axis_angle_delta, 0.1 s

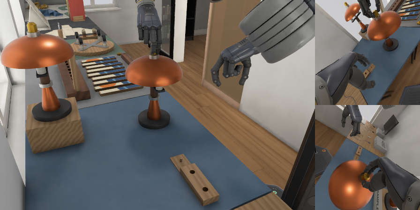R 553 26 1079, 0 0 -100, -40 92 0, 23, tips 15 28 125, 24 65 126, 6 66 126, -10 41 66, -22 39 59. L 295 142 1033, 0 0 -100, -98 -20 -1, 55, tips 15 -12 124, 24 -82 126, 6 -82 126, -10 -40 66, -22 -39 59. Base. Camera 379 851 1348, 16 -85 -51, -98 -19 0

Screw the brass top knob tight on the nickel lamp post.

right position: 0.0 0.0 0.0; rotation: -0.02 0.01 1.00 7.8; gripper: 0.5; thumb: 0.0 0.3 0.0; index: 0.0 -0.5 0.0; middle: 0.0 -0.6 0.0; ring: 0.0 0.0 0.0; little: 0.0 0.0 -0.1
left position: 0.0 0.0 0.0; gripper: 5.6; thumb: 0.0 0.0 0.0; index: 0.0 0.0 0.0; middle: 0.0 0.0 0.0; ring: 0.0 0.0 -0.1; little: 0.0 0.0 0.0
base: 0.0 0.0 0.0
